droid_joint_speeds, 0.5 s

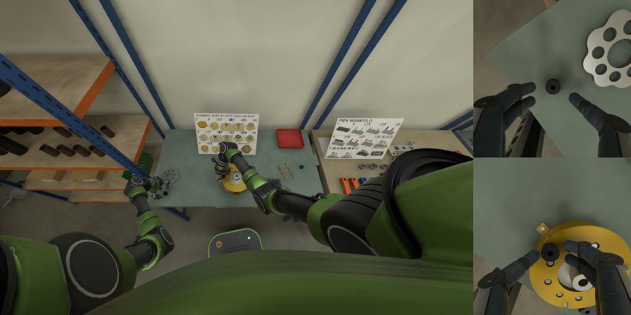R joints -20 20 58 36 -94 67, 502 -6 911, 0 -3 -100, 65 -76 2, 35, tips 0 -27 145, 12 25 147, -12 26 147. L joints 30 7 70 39 -70 94, 480 380 871, -3 3 -100, 71 -70 -5, 48, tips 0 33 145, 12 -32 146, -12 -32 146. Torso joints 839. Base. Head -11 60. Camera 100 -11 1827, 49 -9 -87, -19 -98 0

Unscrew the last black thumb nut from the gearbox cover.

[-0.14, -0.38, 0.49, -0.46, 1.25, 2.04, 0.72, 0.000, 0.000, 0.000, 0.000, 0.000, 0.000, 0.000, 0.000, 0.000, 0.00, 0.00, -0.01, 0.00, 0.00, 0.00, 0.62, 0.000, 0.000, 0.000, 0.000, 0.000, 0.000, 0.000, 0.000, 0.000, 0.000, 0.000, 0.000, 0.000, 0.00, 0.00]
